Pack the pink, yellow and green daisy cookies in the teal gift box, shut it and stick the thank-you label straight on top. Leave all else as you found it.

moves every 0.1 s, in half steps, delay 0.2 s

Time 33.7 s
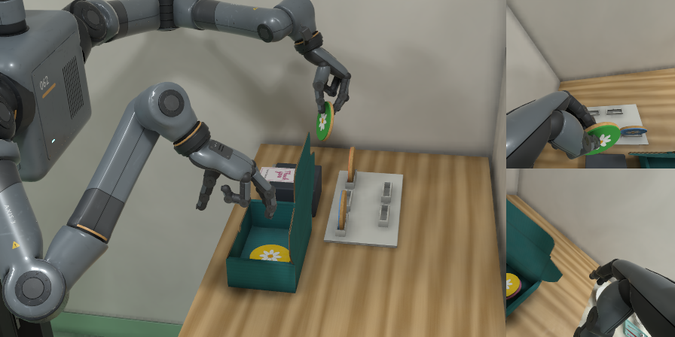C530 R484677529500600500599500485096t517487622i529606623m506607625r487540567e407684483 L530682638482591463406472479006t516466624i524443625m506442624r486458556e436641698

L410530466493474518500
L425546445493476518500
L441552433491476518500
L456554422491476518500
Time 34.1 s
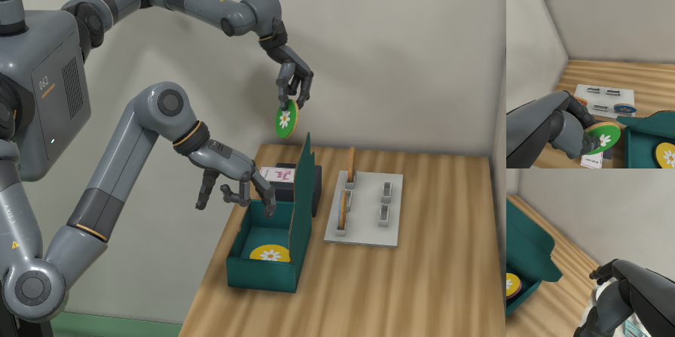C530 R483676529500600500599500485096t517487622i529606623m506607625r487540567e407684483 L507684634479586453417458462006t516466624i524443625m506442624r486458556e424631704

L470554413491474518500
L482550409491474516500
L490548408491476516500
L494548406493476516500
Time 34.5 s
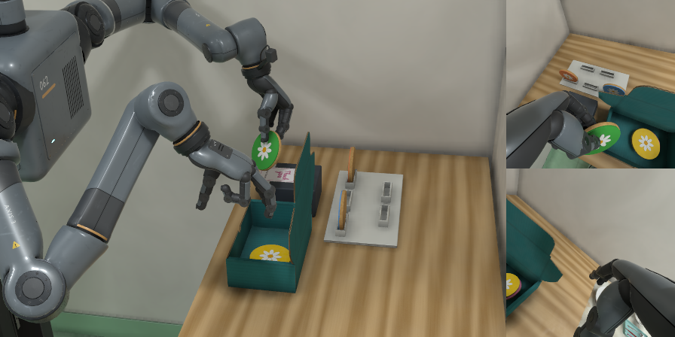C530 R483677529500600500599500485096t517487622i529606624m506607625r487540567e407684483 L498695616477579443432445451006t516466624i524443625m506442624r486458556e432646699

L496548406493476514500
L498546410493476514500
L498546414493476514500
L499540434492480510500e524536453
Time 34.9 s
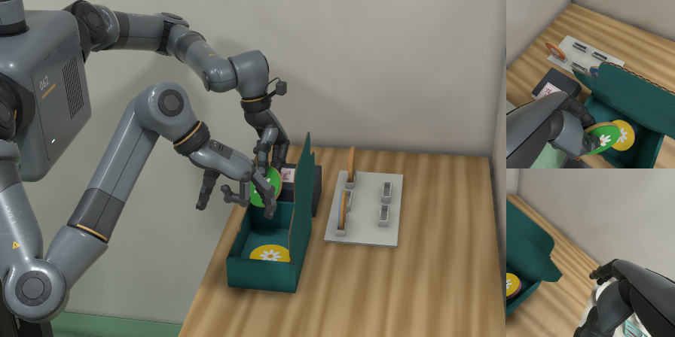C530 R483677529500600500599500485096t517487622i529606623m506607625r487540567e407684483 L497706595479573435449435444006t516466624i524443625m506442624r486458556e443661686

L498528462496488506500
L499514488498496502500
hold
L498500502
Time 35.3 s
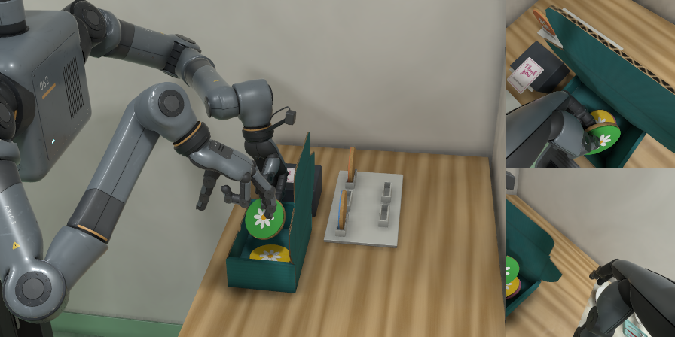C530 R484677529500600500599500485096t517487622i529606623m506607625r487540567e407684483 L497712583482569430461430441006t516466624i524443625m506442624r486458556e446667679

hold
hold
L500512500
L500526500
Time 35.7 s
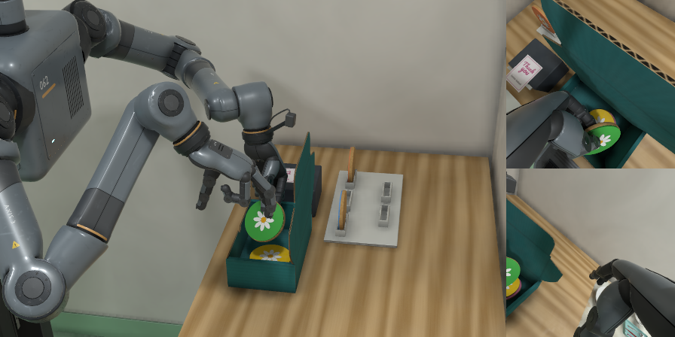C530 R483677529500600500599500485096t517487622i529606623m506607625r487540567e407684483 L497713583482569430461429441006t516466624i524443625m506442624r486458556e446667679

L498538500
L500542498
L498542498
L500534500500498500500m500503499r500499500
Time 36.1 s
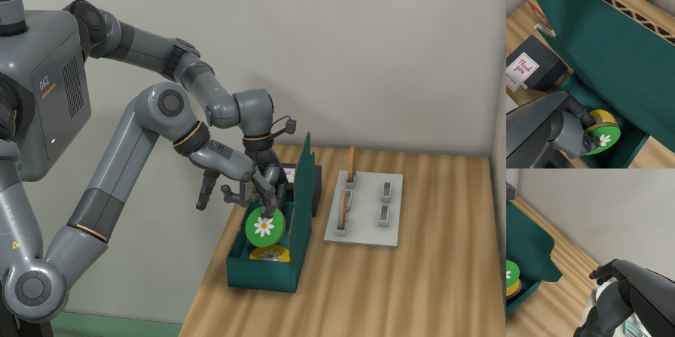C530 R483677529500600500599500485096t517487622i529606623m506607625r487540567e407684483 L497719583482569430461429441006t516466624i524443625m506442624r486458556e445670678

L500522500
L498514500
hold
hold
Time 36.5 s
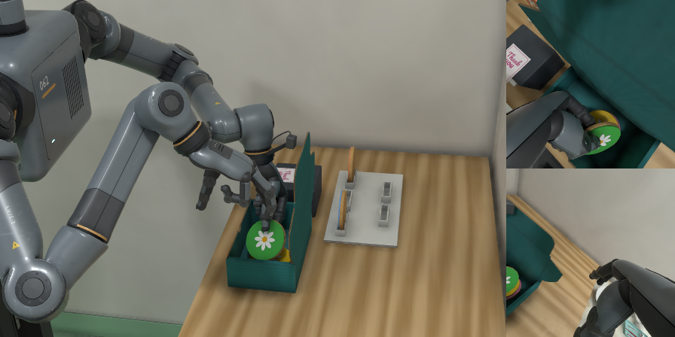C530 R483677529500600500599500485096t517487622i529606623m506607625r487540567e407684483 L497726583483569429461429441006t516465624i524443625m506442624r486457556e444672677

hold
Rt500505502i499495501m500494500 L504504502506502496500t501494498i500504498m500502499
R502500502t500511502i499489501m500489500 L508510504512502493500t501500500i500501500m500501500
R504502504t500511502i499489501m500488500 L508512504514502491500t500501500i500499500m500499500
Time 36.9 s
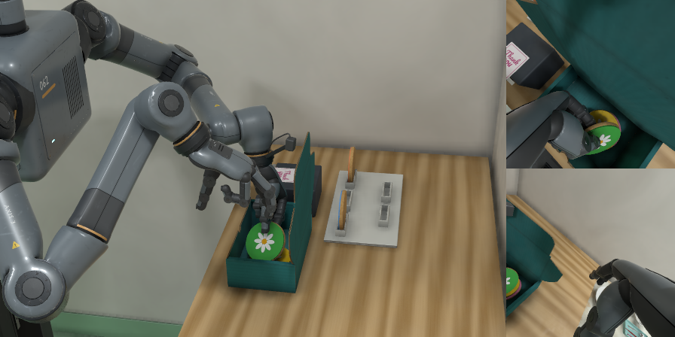C530 R483677529500600500599500485096t517487622i529606624m506607625r487540567e407684483 L497727583483569430461430440006t516465624i524443625m506442624r486457556e444672677

R508504504t500510500i499488500m500488500 L508512506514502491500t500502500i500499500m500498500
R510506506500500502500t500510500i499489500m500488500 L510512510514502491500t500502500i500498500m500497500
R510506510t500510500i499489500m500488500 L511514514514502491500t500503500i500498500m500497500
R513508511t500512500i499489500m500488500 L511514514514502491500t500508500i501490499m500492500r500502504
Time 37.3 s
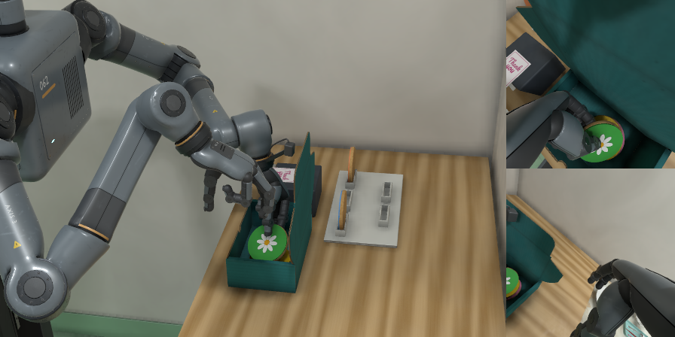C530 R485677530500600500599500485074t517500624i528591625m506592625r487540567e408684483 L499729585486577437456439435011t517468624i525441625m506440625r486457556e446672675

R515508511500502502500t500511500i499489500m500488500 L513512513512502491500t500514499i501485499m500487500r500503506
R519508513t500509500i500495500m500495500 L513510513512502491500t500511499i501485498m500490500r500503507
R521510515500500502500t500508500i500495500m500495500 L511506516514502493500t500505500i501494500r500501506
R523512515t500504499i500496499m500496499 L506486510i500500501r500500504
